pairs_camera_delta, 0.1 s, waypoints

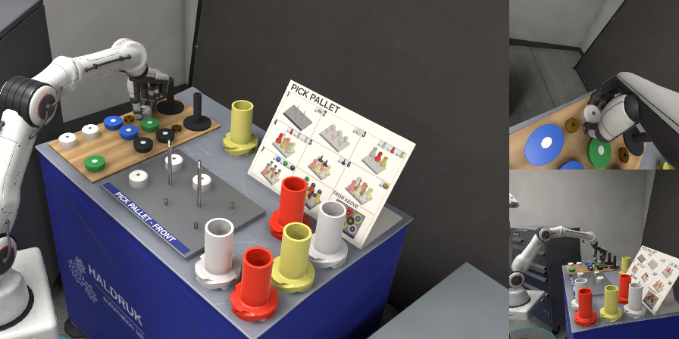R -362 -196 1962, -6 81 59, 24 -56 79, 42, tips 22 34 176, 35 97 178, 9 97 177, -14 58 81, -31 59 73. Base. Camera 1053, 6 -81 -59

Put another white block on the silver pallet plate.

position x=+0 y=+0 z=+0 rotation rx=-0.4 ry=-0.1 rz=+0.1 grip=-14 thumb thumb_x=+3 thumb_y=+33 thumb_z=-10 index index_x=-3 index_y=-18 index_z=-5 middle middle_x=+0 middle_y=-16 middle_z=-6 ring ring_x=+0 ring_y=+2 ring_z=-1 little little_x=+0 little_y=+0 little_z=-1 | base forward=+1 left=+0 turn_left=+0.0
